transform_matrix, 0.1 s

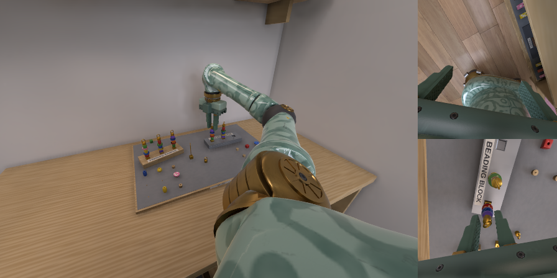R 305 -695 960, 0 -1 -100, -91 41 0, 25. L 384 147 582, 0 0 -100, 0 -100 0, 110. Base. Head -74 32. Camera 140 -86 1284, 24 -82 -53, -96 -28 0
right matrix: -0.409 -0.912 0.000 0.305 -0.912 0.409 -0.006 -0.695 0.006 -0.003 -1.000 0.960; gripper: 0.025
left matrix: 1.000 0.000 -0.001 0.384 0.000 -1.000 0.000 0.147 -0.001 0.000 -1.000 0.582; gripper: 0.110
base: 0.000 0.000 0.000
head: -1.283 0.553

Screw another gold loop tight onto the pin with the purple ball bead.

right matrix: 0.024 -1.000 0.003 0.304 -1.000 -0.024 -0.005 -0.695 0.005 -0.003 -1.000 0.961
left matrix: 1.000 0.000 0.000 0.384 0.000 -1.000 0.000 0.147 0.000 0.000 -1.000 0.582
head: -1.281 0.554
